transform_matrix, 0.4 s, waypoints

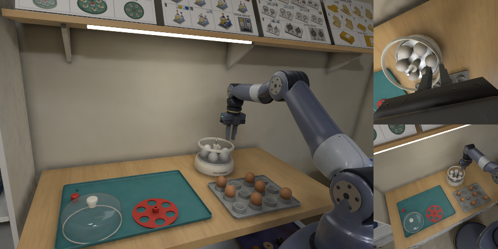R 662 -227 160, 0 0 -100, -32 -95 0, 20. Base. Camera -52 612 540, 75 -59 -29, -60 -79 7
matrix: 0.948 -0.319 0.003 0.662 -0.319 -0.948 -0.004 -0.227 0.004 0.003 -1.000 0.160; gripper: 0.020
base: 0.000 0.000 0.000

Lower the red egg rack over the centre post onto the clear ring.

matrix: 0.943 -0.333 0.004 0.636 -0.333 -0.943 -0.001 -0.119 0.004 0.000 -1.000 0.165; gripper: 0.040
